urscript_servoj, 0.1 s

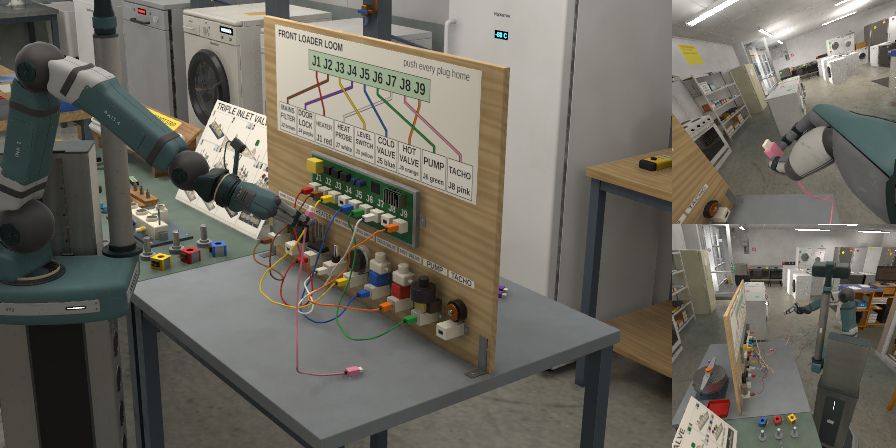R joints -66 7 119 -15 67, 273 567 374, -24 83 -50, 95 31 7, 5, tips 16 33 124, 16 60 125, 7 45 62. Torso joints 668. Base. Camera 2077 522 995, -94 5 -33, 6 100 -1
servoj([-1.1504, 0.1164, 2.0761, -0.2537, 1.1754])
rq_move(242)
set_thumb([0.016, 0.033, 0.124])
set_index([0.016, 0.060, 0.125])
set_middle([0.007, 0.045, 0.062])
set_torso([0.668])
set_base([0.000, 0.000, 0.0000])

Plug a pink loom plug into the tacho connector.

servoj([-1.1192, 0.1907, 2.0589, -0.2286, 1.0369])
rq_move(255)
set_thumb([0.018, 0.047, 0.119])
set_index([0.018, 0.045, 0.119])
set_base([0.000, 0.000, -0.0002])
